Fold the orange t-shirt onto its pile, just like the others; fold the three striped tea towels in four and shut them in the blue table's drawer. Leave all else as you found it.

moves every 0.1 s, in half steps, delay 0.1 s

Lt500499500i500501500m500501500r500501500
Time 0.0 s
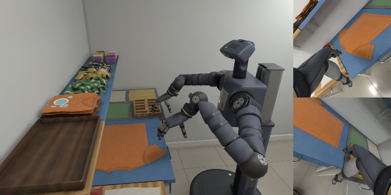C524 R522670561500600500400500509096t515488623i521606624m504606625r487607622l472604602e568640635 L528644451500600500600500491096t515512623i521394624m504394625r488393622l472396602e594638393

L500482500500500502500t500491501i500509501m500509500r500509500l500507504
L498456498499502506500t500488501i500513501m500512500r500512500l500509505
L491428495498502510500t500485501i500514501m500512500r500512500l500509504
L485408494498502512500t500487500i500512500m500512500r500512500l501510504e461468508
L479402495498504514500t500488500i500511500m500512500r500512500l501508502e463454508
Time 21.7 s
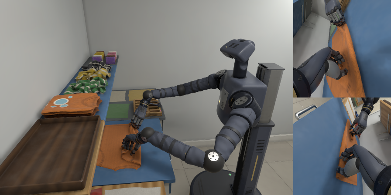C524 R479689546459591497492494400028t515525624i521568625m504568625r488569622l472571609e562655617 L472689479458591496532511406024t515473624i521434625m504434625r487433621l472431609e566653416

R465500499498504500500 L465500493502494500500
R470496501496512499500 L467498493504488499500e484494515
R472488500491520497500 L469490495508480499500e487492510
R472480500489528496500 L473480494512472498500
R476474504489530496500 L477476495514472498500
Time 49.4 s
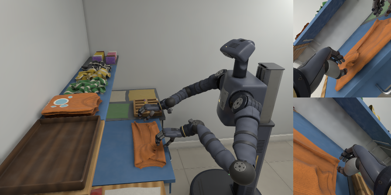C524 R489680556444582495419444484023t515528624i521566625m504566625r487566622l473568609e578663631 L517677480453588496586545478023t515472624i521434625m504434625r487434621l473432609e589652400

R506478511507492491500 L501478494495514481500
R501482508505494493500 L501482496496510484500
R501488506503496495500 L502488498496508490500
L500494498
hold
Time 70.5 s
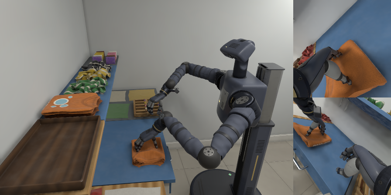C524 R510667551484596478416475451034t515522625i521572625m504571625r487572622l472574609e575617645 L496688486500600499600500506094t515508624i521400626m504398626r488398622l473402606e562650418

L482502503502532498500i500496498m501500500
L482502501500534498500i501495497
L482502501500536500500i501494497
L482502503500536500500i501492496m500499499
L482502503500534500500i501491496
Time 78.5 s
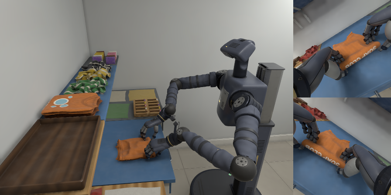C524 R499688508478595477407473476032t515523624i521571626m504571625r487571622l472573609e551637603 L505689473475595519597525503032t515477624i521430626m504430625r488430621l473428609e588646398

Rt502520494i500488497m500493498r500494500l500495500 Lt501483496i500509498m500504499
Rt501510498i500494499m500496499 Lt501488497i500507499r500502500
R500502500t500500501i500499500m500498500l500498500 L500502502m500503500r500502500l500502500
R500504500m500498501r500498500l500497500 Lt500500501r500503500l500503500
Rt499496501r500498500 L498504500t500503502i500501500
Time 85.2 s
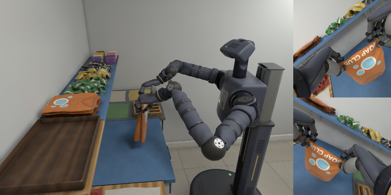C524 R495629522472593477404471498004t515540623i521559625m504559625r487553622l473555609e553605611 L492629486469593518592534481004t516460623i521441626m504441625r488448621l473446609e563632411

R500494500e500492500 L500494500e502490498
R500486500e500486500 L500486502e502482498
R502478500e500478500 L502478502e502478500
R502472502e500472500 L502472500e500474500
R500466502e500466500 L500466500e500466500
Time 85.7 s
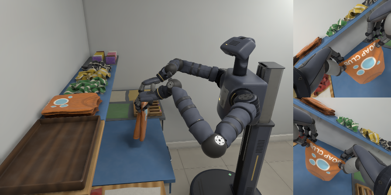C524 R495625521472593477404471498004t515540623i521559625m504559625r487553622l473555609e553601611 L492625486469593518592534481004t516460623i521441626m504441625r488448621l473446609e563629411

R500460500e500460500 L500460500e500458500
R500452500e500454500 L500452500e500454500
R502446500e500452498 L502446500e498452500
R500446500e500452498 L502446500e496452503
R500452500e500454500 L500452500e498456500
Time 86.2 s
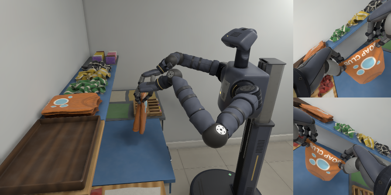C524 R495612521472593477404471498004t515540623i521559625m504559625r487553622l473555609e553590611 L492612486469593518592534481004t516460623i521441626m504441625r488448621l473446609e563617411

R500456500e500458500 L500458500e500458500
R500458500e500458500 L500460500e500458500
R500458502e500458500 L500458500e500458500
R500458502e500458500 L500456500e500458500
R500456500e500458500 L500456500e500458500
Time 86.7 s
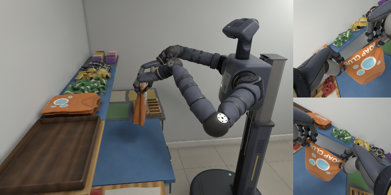C524 R495600522472593477404471498004t515540623i521559625m504559625r487553622l473555609e553578611 L492600486469593518592534481004t516460623i521441626m504441625r488448621l473446609e562605411

R500460500e500458500 L500460500e502458500
R502458500e500458500 L500458500e502458500
R502456500e500456500 L502456500e500456500
R500458500e500458500 L502458502e502458500
R500458502e500458500 L502458500e502458500
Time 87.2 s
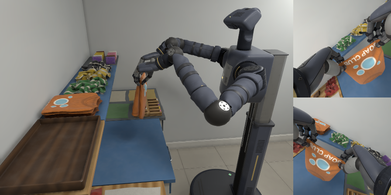C524 R495588521472593477404471498004t515540623i521559625m504559625r487553622l473555609e553566611 L492588486469593518592534481004t516460623i521441626m504441625r488448621l473446609e562593411

R500454502e500456500 L500456500e500456500
R500454500e500456500 L500454500e500456500
R502456500e500456500 L500454500e500456500
R502456500e500456500 L500456500e500456500
R500456502e500456500 L500458500e500456500
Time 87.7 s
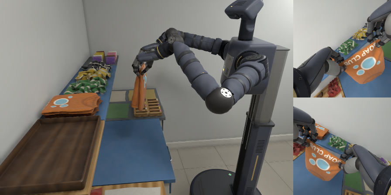C524 R495575521472593477404471498004t515540623i521559625m504559625r487553622l473555609e553553611 L492575486469593518592534481004t516460623i521441626m504441625r488448621l473446609e562581411

R500454500e500456500 L500454500e500456500
R500456500e500456500 L502456500e500456500
R500456500e500456500 L502456502e500456500
R500456502e500456500 L500458500e500456500
R502456502e500456500 L500456500e500456500
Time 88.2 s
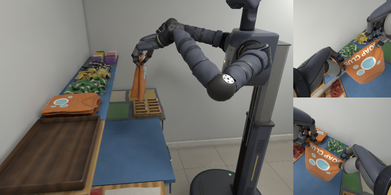C524 R495563522472593477404471498004t515540623i521559625m504559625r487553622l473555609e553541611 L492563486469593518592534481004t516460623i521441626m504441625r488448621l473446609e562569411

R502456500e500456500 L500456500e500456500
R500456500e500456500 L502456500e500456500
R500458500e500458500 L502456500e500458500
R500460500e500460500 L500460500e502460500
R500466500e500462502 L500468500e504462497
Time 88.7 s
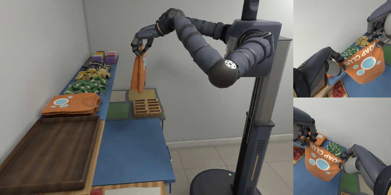C524 R495551522472593477404471498004t515540623i521559625m504559625r487553622l473555609e553529611 L492551486469593518592534481004t516460623i521441626m504441625r488448621l473446609e562557411

R502474500e500468502 L500476500e504468497
R502482502e500480502 L500480500e502478498
R500490502e500490500 L500488502e500488500
hold
L500498500
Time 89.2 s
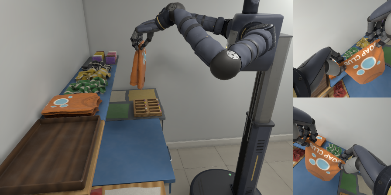C524 R495546522472593477404471498004t515540623i521559625m504559625r487553622l473555609e553522611 L492546486469593518592534481004t516460623i521441626m504441625r488448621l473446609e563549410

R500498500
hold
hold
hold
hold
hold
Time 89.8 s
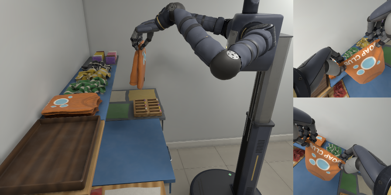C524 R495546522472593477404471498004t515540623i521559625m504559625r487553622l473555609e553522611 L492546486469593518592534481004t516460623i521441626m504441625r488448621l473446609e563549410

hold
hold
R510502498500502498500 L506502499500502498500
R517504495501506496500 L512504496501506494500
R523508492501508494500 L515506494502508490500
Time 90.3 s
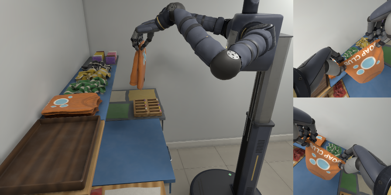C524 R496547521473594477404472500004t515540623i521559625m504559625r487553622l473555609e553522611 L492547486471594518592533480004t516460623i521441626m504441625r488448621l473446609e563549410

R529510491503510491500 L517510493502510488500
R531510491502510490500 L517512493500510486500
R529508491502510490500 L515510494502510486500
R525508494501508492500 L516508496502510488500
R523508494501508494500 L516506496502508490500
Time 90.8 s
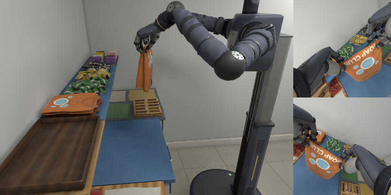C524 R504549519479596481402480508004t515540623i521559625m504559625r487553622l473555609e552521606 L497550484484596522594522472004t517460623i521441626m504441625r488448621l473446609e565549408

R519508495501508494500 L512506496501506492500
R516504496501504496500 L508506497501504494500
R508500499502502498500
L502500500
R500500502
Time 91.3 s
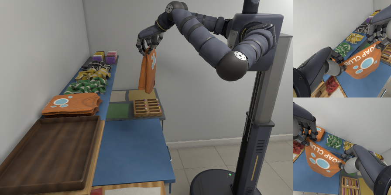C524 R508551518482597483402484513004t515540623i521558625m504559625r487553622l473555609e551520603 L500551483491597524593517468004t517460623i521442626m504441625r488448621l473446609e567549407

hold
hold
L500498500500502500500
hold
B507500506
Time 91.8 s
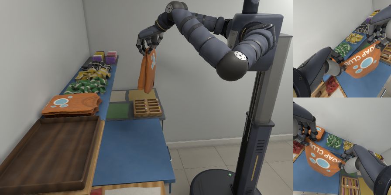C524 R508551518482597483402484512004t515540623i521558625m504559625r487553622l473555609e551520603 L500551483491597524593517468004t517460623i521442626m504441625r488448621l473446609e567549407

B518500516
B530501526
R485506496 L487506496 B541501535
R485506494 B550502541
B555502546
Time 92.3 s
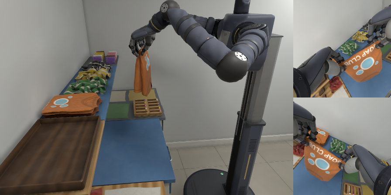C524 R495551507483597481401484504004t515540623i521558625m504559625r487553622l473555609e533520597 L490550472488597522596517476004t517460623i521442626m504441625r488448621l473446609e564549402

L497502496 B557502548
R504498497 B556502548
B553502546
B547502540
B538501532
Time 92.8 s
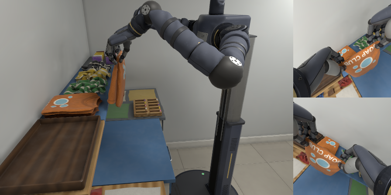C524 R469551480487597479402484486004t516540623i521558625m504559625r487553622l473555609e491520576 L470551445485597520598516494004t516460623i521442626m504441625r488448621l473446609e557549390

B527501522
B514501512
R512494510 L509494509
L512492510
hold
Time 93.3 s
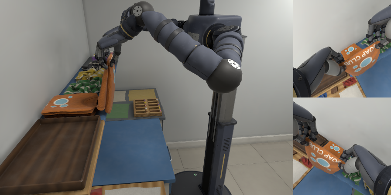C524 R461551471489597478403484480004t516540623i521558625m504559625r487553622l473555609e475520565 L465551435484597520599516499004t516460623i521442626m504441625r488448621l473446609e554549385

hold
hold
hold
hold
hold
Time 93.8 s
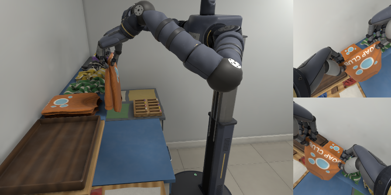C524 R462551471489597478403484480004t516540623i521558625m504559625r487553622l473555609e475520566 L465551435484597519599516500004t516460623i521442626m504441625r488448621l473446609e554549385

hold
hold
B500500500
hold
hold
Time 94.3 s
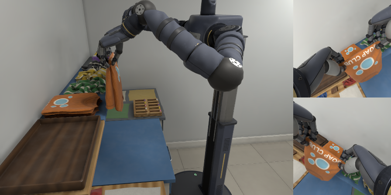C524 R462551471488597478403484480004t516540623i521558625m504559625r487553622l473555609e475520566 L466551436484597519599517499004t516460623i521442626m504441625r488448621l473446609e554549385

hold
hold
hold
hold
hold
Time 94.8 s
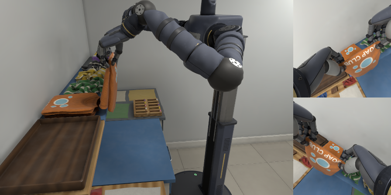C524 R462551471488597478403484480004t516540623i521558625m504559625r487553622l473555609e475520566 L466551436484597519599517499004t516460623i521442626m504441625r488448621l473446609e554549385

hold
hold
hold
hold
hold
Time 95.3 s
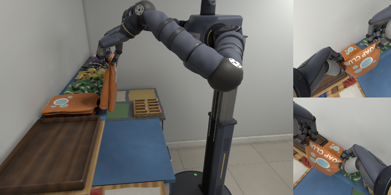C524 R462551471488597478403484480004t516540623i521558625m504559625r487553622l473555609e475520566 L466551436484597519599517499004t516460623i521442626m504441625r488448621l473446609e554549385

hold
hold
hold
hold
hold
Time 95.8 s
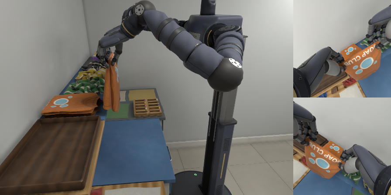C524 R462551471488597478403484480004t516540623i521558625m504559625r487553622l473555609e475520566 L466551436484597519599517499004t516460623i521442626m504441625r488448621l473446609e554549385

hold
hold
hold
hold
hold
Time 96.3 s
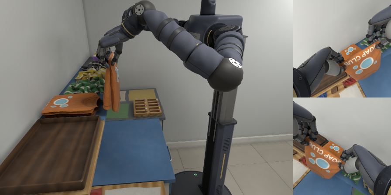C524 R462551471488597478403484480004t516540623i521558625m504559625r487553622l473555609e475520566 L466551436484597519599517499004t516460623i521442626m504441625r488448621l473446609e554549385

hold
hold
hold
hold
hold
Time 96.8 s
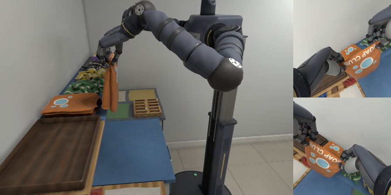C524 R462551471488597478403484480004t516540623i521558625m504559625r487553622l473555609e475520566 L466551436484597519599517499004t516460623i521442626m504441625r488448621l473446609e554549385

hold
hold
hold
hold
hold
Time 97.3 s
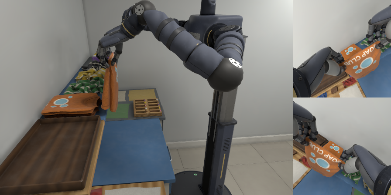C524 R462551471488597478403484480004t516540623i521558625m504559625r487553622l473555609e475520566 L466551436484597519599517499004t516460623i521442626m504441625r488448621l473446609e554549385

hold
hold
hold
hold
hold
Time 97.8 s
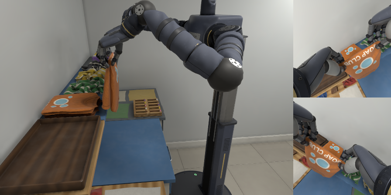C524 R462551471488597478403484480004t516540623i521558625m504559625r487553622l473555609e475520566 L466551436484597519599517499004t516460623i521442626m504441625r488448621l473446609e554549385

hold
R486502502500500498500 L486502502500500498500
R470504505 L470504505
R457506507499502496500 L456508505501502496500
R448510506501502494500 L446510504501502494500
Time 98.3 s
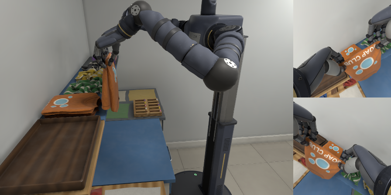C524 R458551472489597478403485480004t516540623i521558625m504559625r487553622l473555609e475521567 L462552436485597520599515499004t516460623i521442626m504441625r488448621l473446609e551549386

R446512502501500494500 L444510503499500494500
R449512498499500496500 L447512498499500494500t501486495i499511496m500504498
R451512496499502496500t501513495i499490497m500496499 L451512496t501488496
R451514496t501511496i500491497e499506494 L451512496500500498500
R451516496500500498500 L450516494500500498500t501485494i499512496m501505498
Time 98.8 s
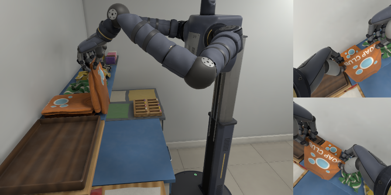C524 R443555472495598479402491482004t516539623i521558625m504558625r487553622l473555609e474525567 L447555436491598520600510498004t516460624i521442626m504441625r488448621l473446609e539550393

R449516496500500498500t501515494i500489496m500496498r500499500l500499500 L449518496500500498500t501486494
R449520496500500498500t501518493i499487496m501495498 L449520496500500498500t501486495
R449522496t502521491i498486495m501494497 L451522496t501483493i500513495
R453522495t501514495i499490497m500496499 L453524495t502480492i500515495m500506498
R455522495t501512496l500499500 L455522495t502477489i499516493m500507497
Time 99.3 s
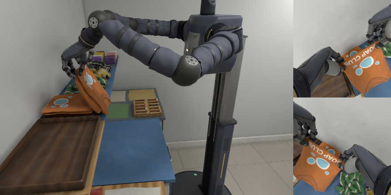C524 R429561471497598479402493481003t516539624i521557626m504558625r487552622l473554609e474528564 L432561435493598520600507498003t516460623i521442626m504442625r488448621l473446609e529550400

R459524494t501516494i500489496m500495498r500499500 L459522494t503474488i499518493m500508497l500501500
R465522495t501513495i499490496m500496498 L463522494t502475489
R471518496 L471520496t503474488
R479514497 L479514497t502475489r500501500
R490508500t501514495 Lt501483493i498514495m501506497l500501500
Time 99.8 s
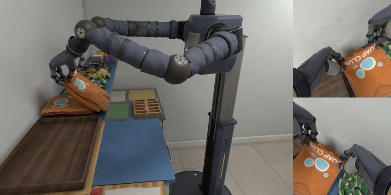C524 R419567469497598479402492481003t516539624i521557626m504557625r487552622l473553609e474532560 L422567434493598520600508498003t517460624i523442626m504442626r488448621l473447609e523551406

Ri500490497 L500500500t500487495i498511496m500505498
Lm500505498
Li498512496
hold
hold
hold
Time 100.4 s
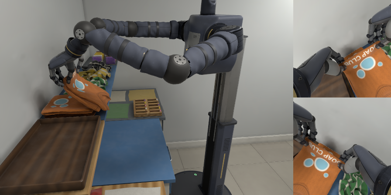C524 R418567469496598479402492481003t516538624i522557626m504557625r487551622l473553609e474533559 L422567433493598520600508498004t516460624i521442626m504442625r488449621l472448609e522551407

hold
hold
R494504499 L492506499
R483512497500500502500e503500495 L482514499500500502500
R475522496499500506500 L473520498501500506500e491504509
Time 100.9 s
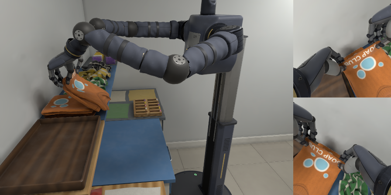C524 R418568469496598479402492481003t516538624i522557626m504557625r487551622l473553609e474533559 L421568433493598520600508498004t516461624i521442626m504442625r488449621l472448609e522551408

R469524495499500506500 L469524495499498506500
R469528495499500506500 L469526495499498506500
R471530496499500506500 L471530496499500506500
R473528496499500508500 L473528496499500508500
R473526496499500508500 L473528496499500508500
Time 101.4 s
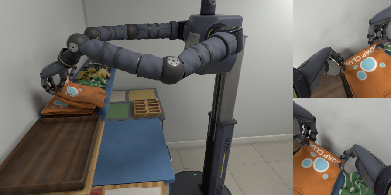C524 R409575468490597478403486481003t516538624i522557626m504557625r487551622l473553609e475536556 L412575432487597520599514498004t516460624i521442626m504442625r488449621l472448609e519553412

R473530496499500508500 L473530496500500510500
R473530496500500510500 L473530498500500510500
R475528496498500510500 L475528496500500510500
R479526497498500510500 L479526497500500510500
R484520499499500508500 L484522499499498508500
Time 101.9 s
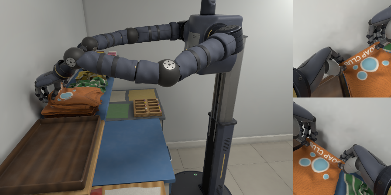C524 R402583467483596477404478481003t516539624i522557626m504557625r487551622l473553609e476542552 L405583431479596520598522498004t516460624i521442627m504442626r488449621l472448609e516556416

R490516500499500506500 L488514498499498506500
R494508501
L500502502
R500498500
L500500500
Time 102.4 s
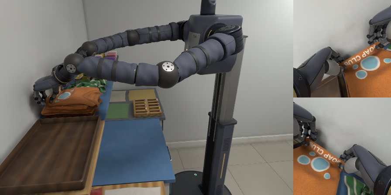C524 R399586466478595477405474481003t516539624i522557626m504557625r487551622l473553609e476544551 L402586431475595519597526499004t516460624i521442627m504442626r488449621l472448609e516558418

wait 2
Rt500508497i499494497m501499499r500503500l499503500 Lt500492497i500508497m500502498r500497500l499496500
Rt499498500i499501499m500504500r500507500l500506500 Lt499502499i500500498m500498499r500492500l499492500
Rt499491500i499506499m500506500r501509500l500510500 Lt499509501i500495499m500495500r500491500l500489500
Rt499490501i500506500m500506501r501507499 Lt499510501i500494499m501495500r500492500
Rt499491501i500506500m500504500r500507500l500507500 Lt499509501i500494500r500493500l501493500
